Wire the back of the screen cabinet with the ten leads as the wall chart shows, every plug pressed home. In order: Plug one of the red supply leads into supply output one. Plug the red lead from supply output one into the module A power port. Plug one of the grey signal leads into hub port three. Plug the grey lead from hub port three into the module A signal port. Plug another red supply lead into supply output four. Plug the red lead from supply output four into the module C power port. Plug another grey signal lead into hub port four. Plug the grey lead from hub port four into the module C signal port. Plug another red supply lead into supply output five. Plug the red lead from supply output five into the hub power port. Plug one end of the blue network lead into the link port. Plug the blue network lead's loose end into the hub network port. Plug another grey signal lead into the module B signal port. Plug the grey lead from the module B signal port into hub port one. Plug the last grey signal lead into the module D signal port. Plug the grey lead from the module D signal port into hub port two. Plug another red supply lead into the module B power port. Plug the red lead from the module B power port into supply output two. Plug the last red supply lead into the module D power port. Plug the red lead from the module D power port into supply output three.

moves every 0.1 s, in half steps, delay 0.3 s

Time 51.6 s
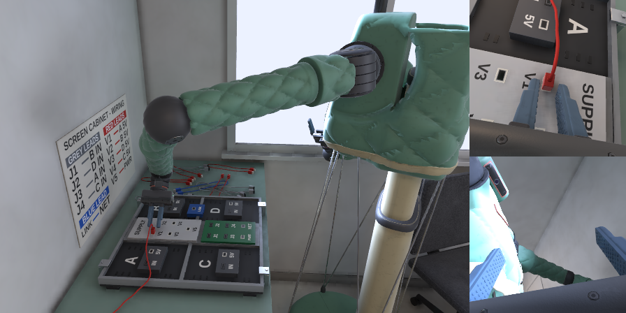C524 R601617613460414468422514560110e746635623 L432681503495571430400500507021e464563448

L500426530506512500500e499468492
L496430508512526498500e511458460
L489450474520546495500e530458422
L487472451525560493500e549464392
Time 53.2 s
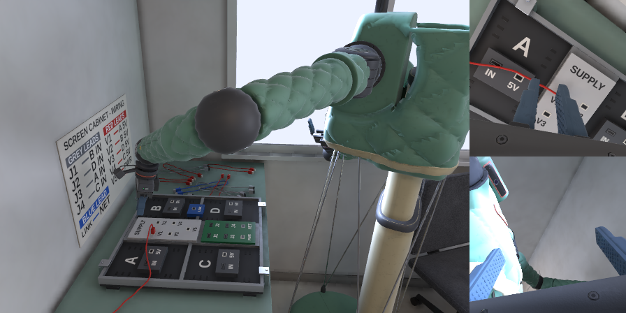C524 R601618613460414468422514560110e745635623 L426655483480598495477500597021e503546394

L501496423489570470521
L501498423486570473500
L500500420483570474500e481496513
L497500418481568475500e480498515
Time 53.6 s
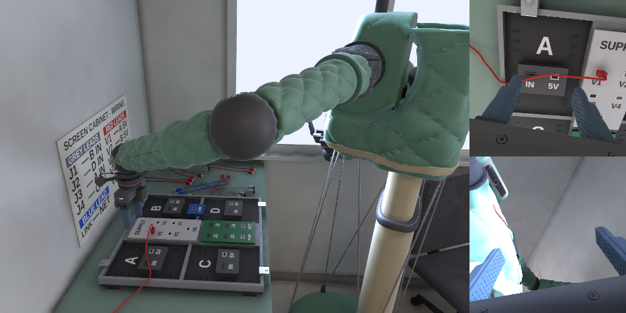C524 R601618613460414468421514560110e745635623 L426654471498600500519500598060e508546390

L495502419476568479500
L494506417473568482500
L493504418469568485500
L488504417468568488500
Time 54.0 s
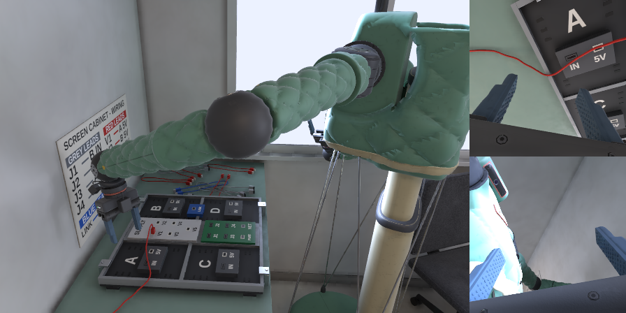C524 R601617613460414468421515560110e745635623 L425655454515598488563500577071e506546392

L486506418468570492500
L486508418467568497500
L484506419466568499500
L481506420465570504500
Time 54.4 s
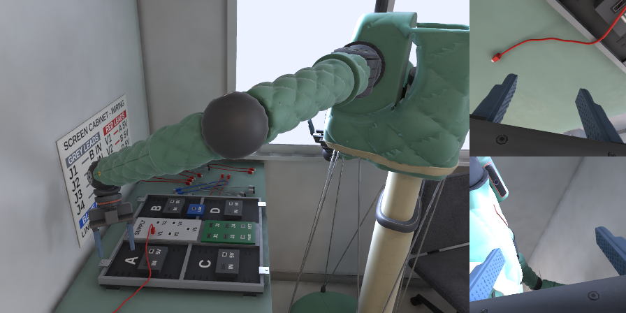C524 R601618613460414468421514560110e745635623 L423657435514590459594500533071e505547392

L482506430468566507500
L483510438472560510500
L489524462482540508500
L497536484
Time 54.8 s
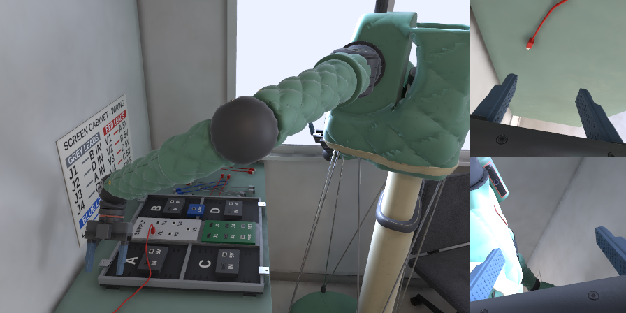C524 R601618613460414468421514560110e745635623 L420659420495580440600500492071e510548389

L499530498
hold
hold
hold
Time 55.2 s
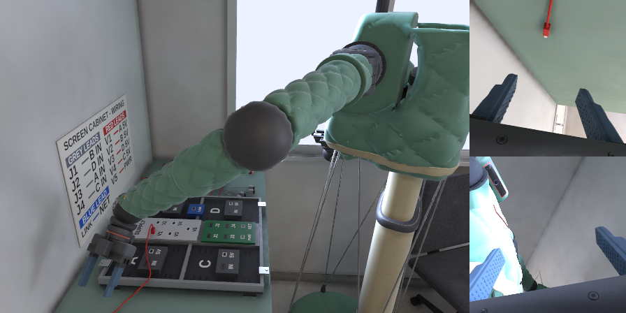C524 R602617613460414468422514560110e745635623 L417664409469569434591501458071e513549386

hold
hold
L495516491500498500460
L485540482498496501460
